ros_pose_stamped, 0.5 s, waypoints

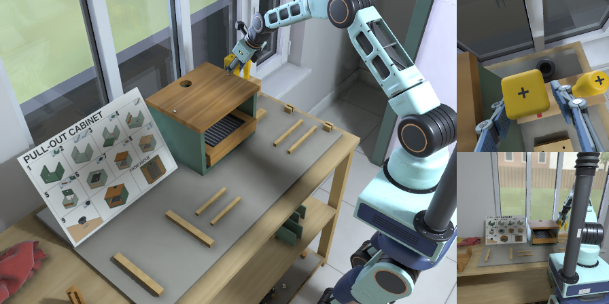R 768 -154 175, 50 -1 -87, 0 -100 1, 60. Base. Camera -153 956 1119, 47 -56 -68, -76 -64 0
pose: {position: {x: 0.7680, y: -0.1544, z: 0.1754}, orientation: {x: 0.967, y: 0.002, z: 0.256, w: 0.005}}
gripper: {position: 0.0604}
base: {forward: 0.0000, left: 0.0000, turn_left: 0.000}

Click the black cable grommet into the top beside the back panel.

pose: {position: {x: 0.6972, y: -0.1345, z: 0.2849}, orientation: {x: 0.968, y: 0.056, z: 0.246, w: -0.011}}
